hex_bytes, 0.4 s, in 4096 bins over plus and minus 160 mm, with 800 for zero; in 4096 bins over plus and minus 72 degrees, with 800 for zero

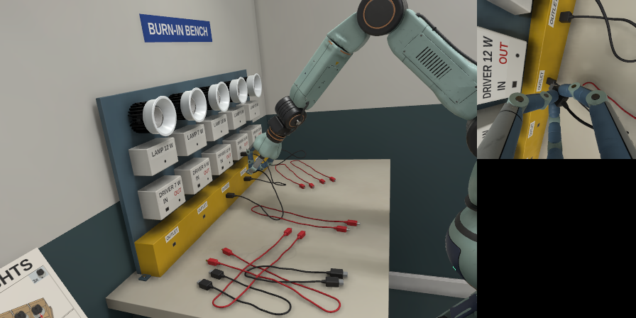R 3 353 1127, -53 75 39, 53 65 -54, 8, tips 0 -5 143, 14 4 146, -15 5 145. Base. Camera 1298, -3 27 96, 99 13 0

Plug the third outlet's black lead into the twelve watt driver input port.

6E56BA8108EB6EF6ACE92800800800800800800800800800800800800
